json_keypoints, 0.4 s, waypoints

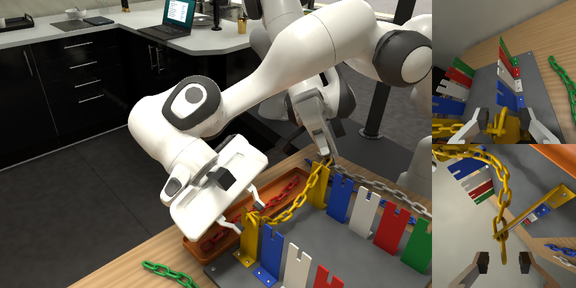R 439 308 139, 36 84 -40, -60 -12 -79, 40. L 702 380 147, -38 80 -47, 89 18 -42, 40. Camera 947 726 570, -40 -74 -54, -88 48 -2
{"right": {"points": [396.1, 206.9, 187.0, 457.0, 311.7, 162.7, 421.4, 304.6, 115.5]}, "left": {"points": [747.2, 283.9, 202.8, 728.1, 385.0, 134.2, 675.1, 374.6, 159.4]}}

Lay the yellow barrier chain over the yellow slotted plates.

{"right": {"points": [377.7, 185.2, 202.9, 438.7, 290.0, 178.6, 403.1, 282.9, 131.5]}, "left": {"points": [756.9, 268.2, 235.5, 737.8, 369.3, 166.9, 684.8, 358.8, 192.2]}}
